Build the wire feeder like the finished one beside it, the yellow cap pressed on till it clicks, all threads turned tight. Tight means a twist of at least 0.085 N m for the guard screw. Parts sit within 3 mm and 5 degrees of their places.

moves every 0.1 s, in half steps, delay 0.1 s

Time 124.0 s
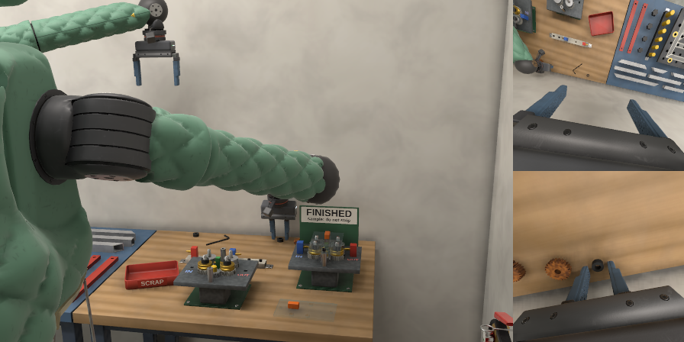C515 R512682699503599517402500520033e526593567 L421551691500600500402500519110e310520631

hold
R497496497
hold
hold
R498496499500500500467
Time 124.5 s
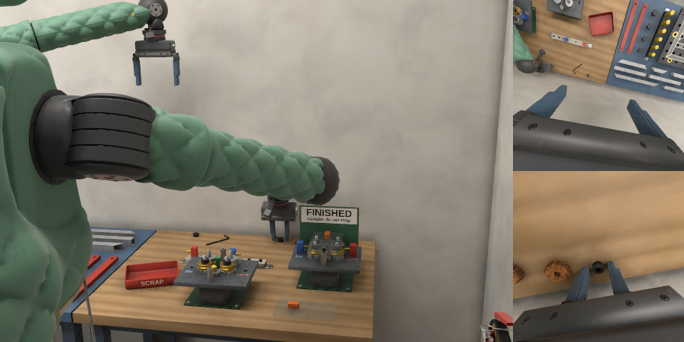C515 R512682699503598517402500520033e526593567 L420551690500600500402500519110e310520631

hold
hold
hold
hold
hold
R496486490
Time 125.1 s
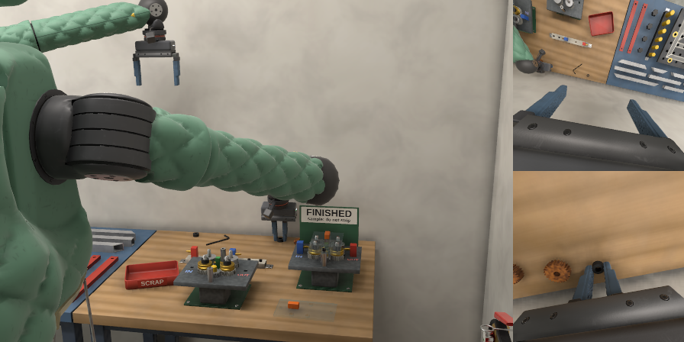C515 R512682699503599517402500520020e526593567 L421551690500600500402500519110e310520631

R491472479
R482458458
R470452430e538486466
R463450410e548482455
R460450402e545486452
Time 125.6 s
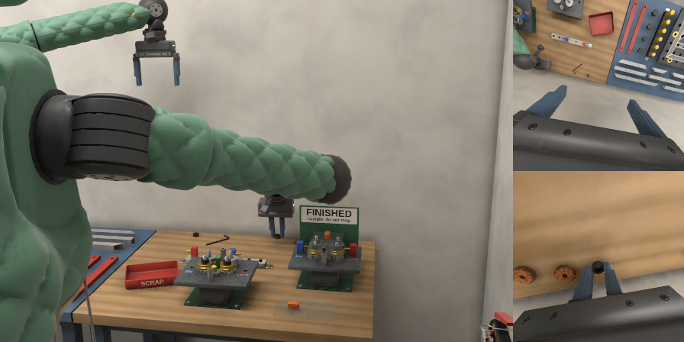C515 R508674688504598517402500520020e538588556 L421551690500600500402500519110e310519631

R458454401e541488452
R459456399e538486453
R457458398
R459460399
R458462397
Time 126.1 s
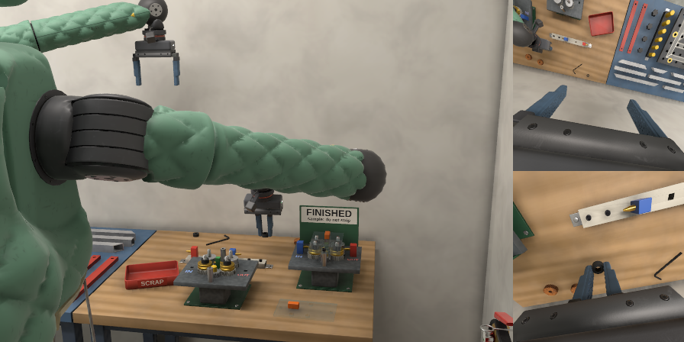C515 R497663663504598518402500520020e551583539 L420551690500600500402500519110e310520631

R458462397e526488457
R458462397e525484459
R458462397
R455466393
R456468396
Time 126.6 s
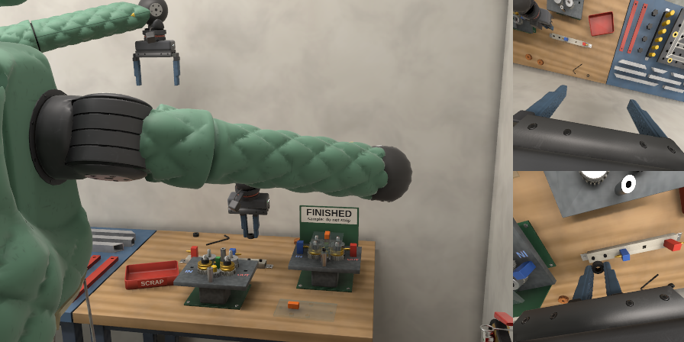C515 R487654637504598518402500520020e559578525 L421551690500600500402500519110e310520631

R458472397
R460476402e513492468
R466486419e509492478
R475496440
R482504460
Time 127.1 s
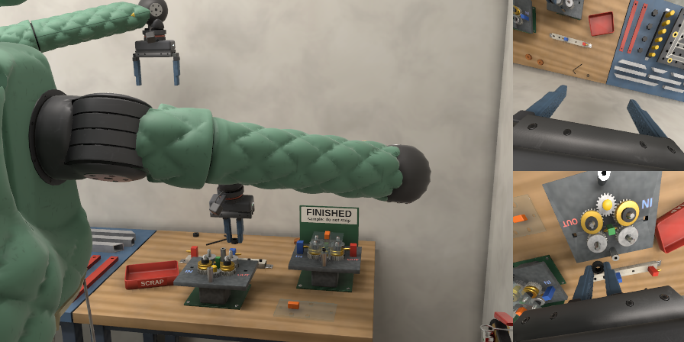C515 R478649614504598517402500520020e563576515 L421551690500600500402500519110e310520631

hold
hold
hold
hold
R497502497
